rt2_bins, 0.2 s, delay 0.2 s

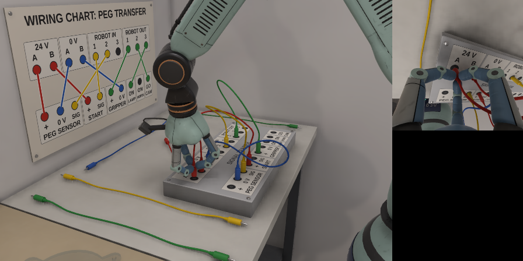R 401 -71 63, -6 -21 -97, -28 -93 22, 8, tips 0 -12 131, 10 5 130, -11 6 130. Base. Camera 139 612 436, 33 -87 -36, -94 -35 -1

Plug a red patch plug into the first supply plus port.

0 128 128 125 128 128 128 255 128 129 127 128 128 127 129 128 127 128 128 128
